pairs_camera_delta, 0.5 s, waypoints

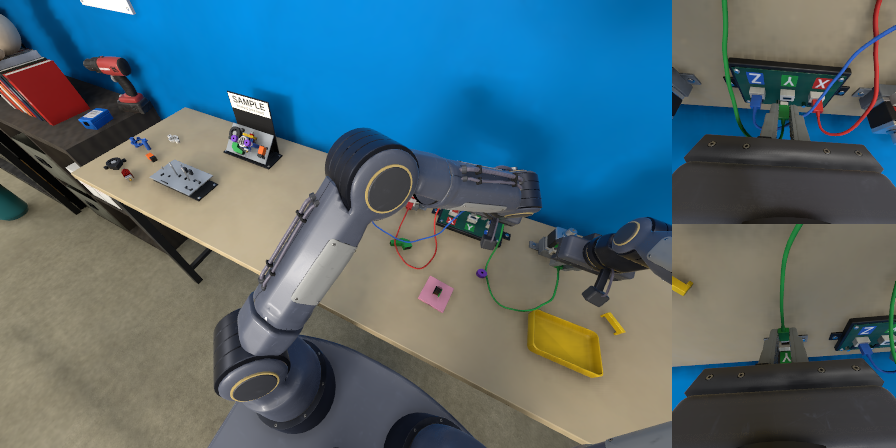R 524 93 598, 19 27 94, -89 -37 29, 15. L 377 -27 672, 25 12 96, -89 -37 28, 15. Base. Camera 1458, 0 -62 -79

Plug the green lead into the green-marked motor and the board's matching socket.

R: position x=+3 y=+1 z=+8 rotation rx=+0.2 ry=+0.0 rz=-0.1 grip=-15 | L: position x=-1 y=-4 z=+10 rotation rx=+0.1 ry=+0.1 rz=+0.0 grip=-15 | base forward=+0 left=+0 turn_left=+0.0
